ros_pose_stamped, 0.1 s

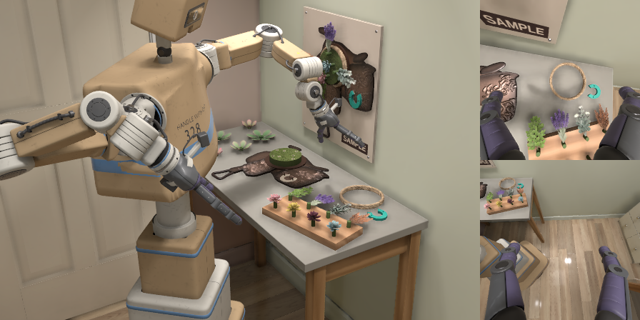R 263 -391 411, 53 42 -74, 61 -79 -1, 126, tips 0 -74 146, 0 74 147. L 439 458 188, 46 24 -86, 75 -62 23, 126, tips 0 96 131, 0 -96 133. Base. Camera 566 -1394 983, -23 88 -42, 97 24 -3
right_pose: {position: {x: 0.2626, y: -0.3910, z: 0.4109}, orientation: {x: -0.883, y: -0.297, z: -0.341, w: 0.123}}
right_gripper: {position: 0.1261}
right_thumb: {thumb_x: 0.0000, thumb_y: -0.0744, thumb_z: 0.1461}
right_index: {index_x: 0.0000, index_y: 0.0736, index_z: 0.1467}
left_pose: {position: {x: 0.4394, y: 0.4582, z: 0.1878}, orientation: {x: -0.860, y: -0.434, z: -0.268, w: 0.004}}
left_gripper: {position: 0.1261}
left_thumb: {thumb_x: 0.0000, thumb_y: 0.0961, thumb_z: 0.1307}
left_index: {index_x: 0.0000, index_y: -0.0960, index_z: 0.1327}
base: {forward: 0.0000, left: 0.0000, turn_left: 0.000}

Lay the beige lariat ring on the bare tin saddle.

right_pose: {position: {x: 0.2632, y: -0.3914, z: 0.4107}, orientation: {x: -0.883, y: -0.297, z: -0.342, w: 0.123}}
left_pose: {position: {x: 0.4708, y: 0.4481, z: 0.1443}, orientation: {x: -0.862, y: -0.430, z: -0.264, w: 0.052}}
left_thumb: {thumb_x: 0.0000, thumb_y: 0.0951, thumb_z: 0.1317}
left_index: {index_x: 0.0000, index_y: -0.0940, index_z: 0.1337}
